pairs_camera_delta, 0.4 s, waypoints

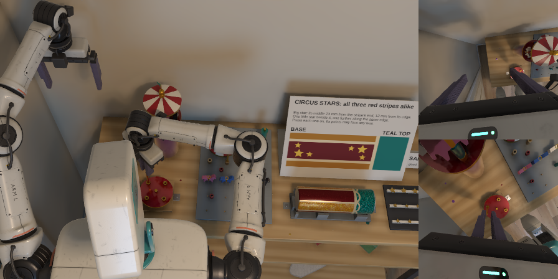R -193 91 1495, -3 51 86, 69 63 -35, 16. L -377 -156 1343, -3 51 86, 100 3 1, 128. Base. Camera 1483, 3 -51 -86

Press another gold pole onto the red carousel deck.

R: position x=+71 y=-7 z=+12 rotation rx=+0.4 ry=-5.5 rz=-9.7 grip=+4 | L: position x=+0 y=+0 z=+0 | base forward=+0 left=+0 turn_left=+0.0
